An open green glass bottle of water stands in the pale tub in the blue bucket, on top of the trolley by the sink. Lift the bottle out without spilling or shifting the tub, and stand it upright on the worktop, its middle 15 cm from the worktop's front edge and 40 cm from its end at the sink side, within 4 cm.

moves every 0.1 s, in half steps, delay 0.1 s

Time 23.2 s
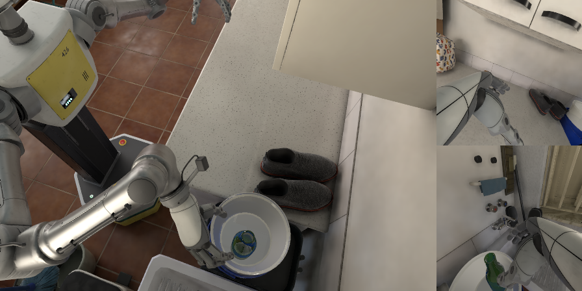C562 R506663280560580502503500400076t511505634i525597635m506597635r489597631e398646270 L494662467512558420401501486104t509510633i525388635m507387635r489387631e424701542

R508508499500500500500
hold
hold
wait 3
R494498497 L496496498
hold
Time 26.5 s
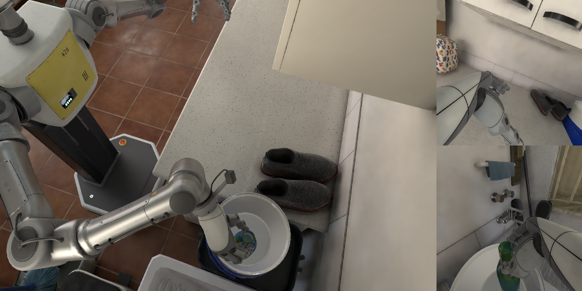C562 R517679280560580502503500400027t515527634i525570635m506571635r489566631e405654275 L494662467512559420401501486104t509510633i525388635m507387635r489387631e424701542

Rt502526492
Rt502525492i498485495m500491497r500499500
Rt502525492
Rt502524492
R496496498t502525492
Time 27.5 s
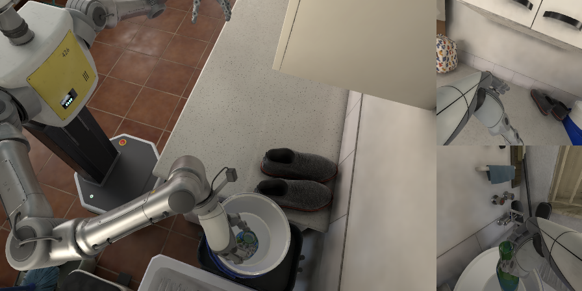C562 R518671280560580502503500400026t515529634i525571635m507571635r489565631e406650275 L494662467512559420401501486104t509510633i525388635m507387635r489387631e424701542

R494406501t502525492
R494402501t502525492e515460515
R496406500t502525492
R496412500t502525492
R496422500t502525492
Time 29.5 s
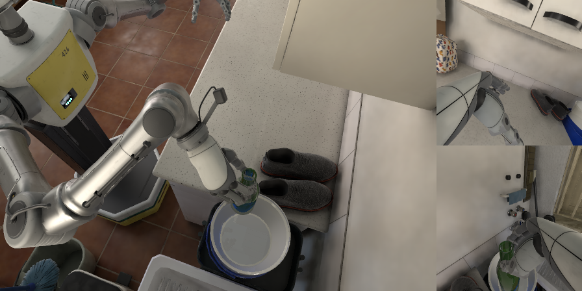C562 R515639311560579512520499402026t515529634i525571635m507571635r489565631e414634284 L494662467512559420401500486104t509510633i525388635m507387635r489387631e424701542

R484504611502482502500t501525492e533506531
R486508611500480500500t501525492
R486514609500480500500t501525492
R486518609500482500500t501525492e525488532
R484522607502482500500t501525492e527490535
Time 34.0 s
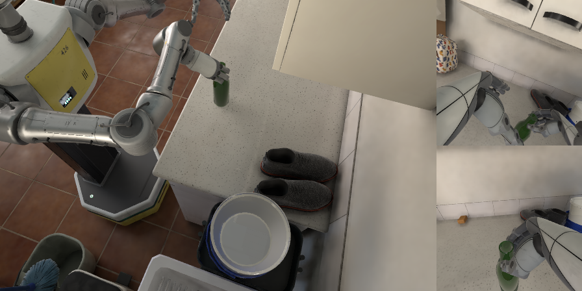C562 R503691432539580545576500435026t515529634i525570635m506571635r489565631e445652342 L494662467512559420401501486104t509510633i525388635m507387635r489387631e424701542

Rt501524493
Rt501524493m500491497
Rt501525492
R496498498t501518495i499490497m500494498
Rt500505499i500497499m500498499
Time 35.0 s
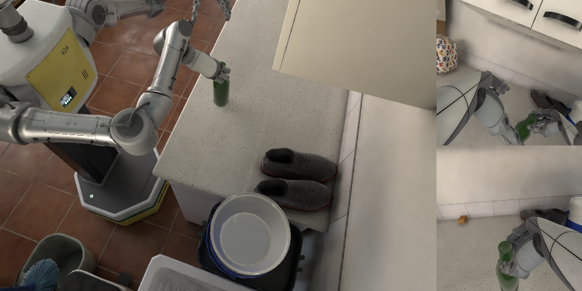C562 R503691432539580545576500435030t515526634i526573636m506573636r489567631e445652342 L494662467512559420401501486104t509510633i525388635m507387635r489387631e424701542

Rt499495500i499507500m500506500r500509500
Rt499493500i499510500m500509500r500514500
Ri499507500r500511500
Rr500508500
Rt500499500r500503500
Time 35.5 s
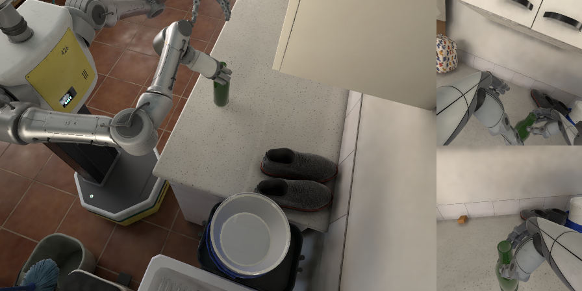C562 R503691432539580545576500435047t513519634i525582636m506582636r489581631e445652342 L494662467512559420401501486104t509510633i525388635m507387635r489387631e424701542

R496494498
R491482491t499496500i500503500m500503500r500504500
R482466480t500499500i500501500m500501500r500502500
R473448469t499496500i500504500m500504500r500504500
R465434463t500499500i500501500m500501500r500501500
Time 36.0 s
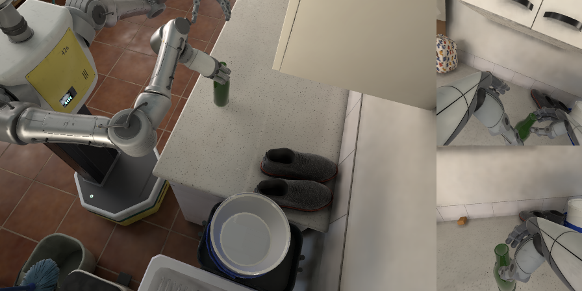C562 R500685429539580545576500435051t513517634i525584636m506585636r489585631e444648338 L494662467512559420401501486104t509510633i525388635m507387635r489387631e424701542

R460420456t499496500i500504500m500504500r500504500
R458418454t500499500i500501500m500501500r500501500e488460459
R464428459t499496500i500504500m500504500r500504500
R473446469t499494500i500506500m500506500r500506500
R483470484t499491500i500510500m500510500r500510500
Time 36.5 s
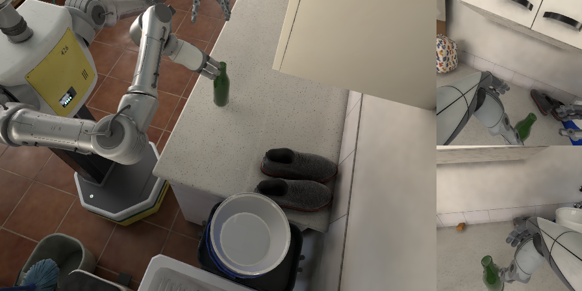C562 R491667418539580545576500435062t512512634i525590636m506590636r489590631e441638328 L494662467512559420401501486104t509510633i525388635m507387635r489387631e423701542

Rt499491500i500509500m500509500r500509500
hold
hold
hold
hold
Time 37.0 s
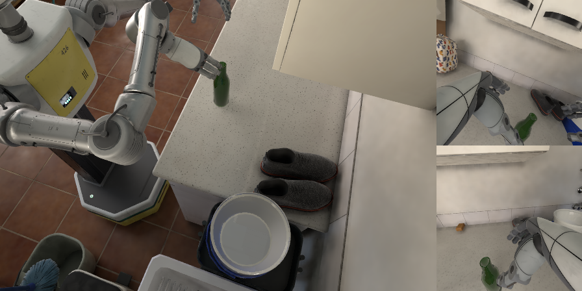C562 R491666418539580545576500435079t511503634i525598636m506599636r489599631e441637328 L494662467512559420401501486104t509510633i525388635m507387635r489387631e424701542

hold
hold
hold
hold
hold
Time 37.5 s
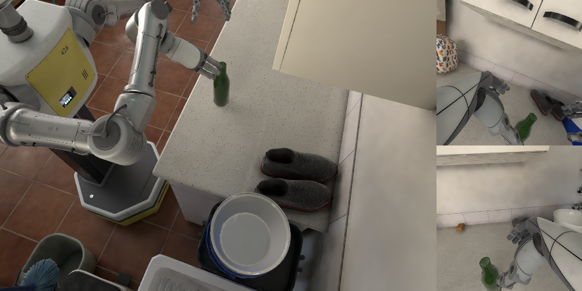C562 R491666418539580545576500435079t511503634i525599636m506599636r489599631e441637328 L494662467512559420401501486104t509510633i525388635m507387635r489387631e424701542

done
